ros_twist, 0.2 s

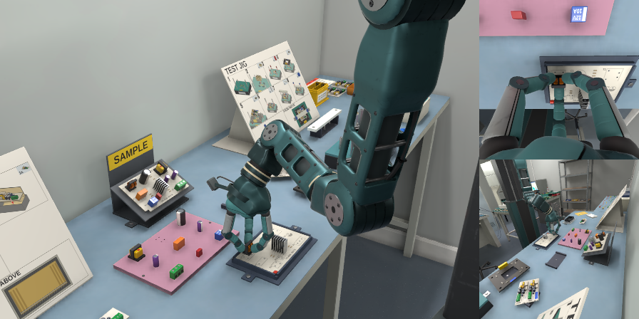R 396 -49 46, 1 0 -100, -31 -95 0, 14, tips 0 -16 152, 12 7 152, -14 8 152. Base. Camera -229 600 692, 63 -63 -44, -71 -71 0

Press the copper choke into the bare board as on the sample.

twist: {linear: {x: 0.009, y: 0.001, z: -0.010}, angular: {x: 0.02, y: 0.04, z: -0.10}}
gripper: {position: 0.000}
thumb: {thumb_x: 0.000, thumb_y: 0.000, thumb_z: 0.000}
index: {index_x: 0.000, index_y: 0.000, index_z: 0.000}
middle: {middle_x: 0.000, middle_y: 0.000, middle_z: 0.000}
cmd_vel: {linear: {x: 0.000, y: 0.000}, angular: {z: 0.00}}
